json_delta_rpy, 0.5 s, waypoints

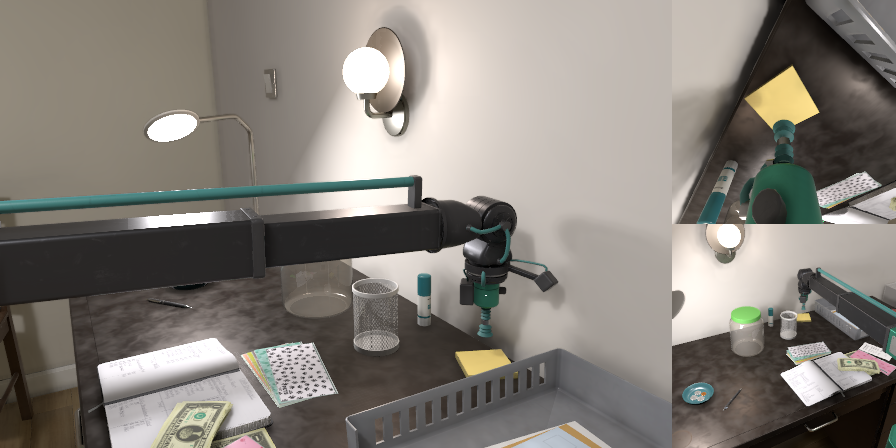R 1051 122 61, 0 0 -100, -50 -87 0, 40. Camera 631 -652 474, 21 94 -25, 97 -23 -4

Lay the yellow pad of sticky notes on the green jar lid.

{"arm": {"position": {"x": 1.8, "y": -0.5, "z": -48.4}, "rotation": {"roll": 0.0, "pitch": 0.1, "yaw": 0.0}, "grip": 0.00}}
